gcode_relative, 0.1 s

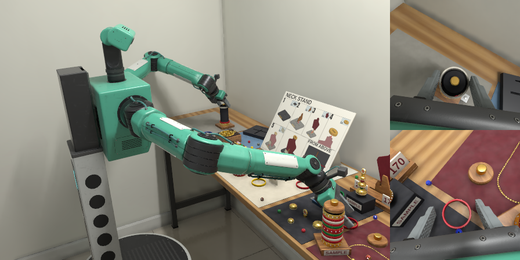R 571 -770 30, 45 -49 -75, -73 -68 0, 75. L 684 251 134, 61 26 -75, 39 -92 -1, 56. Base. Camera -236 -1471 732, 36 86 -36, 91 -42 -7

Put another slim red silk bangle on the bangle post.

T1 G91 G1 X-0.3 Y-0.1 Z-2.2
T2 G91 G1 X-0.1 Y-0.5 Z-11.7 A0.0 B0.0 C0.0 S55.0
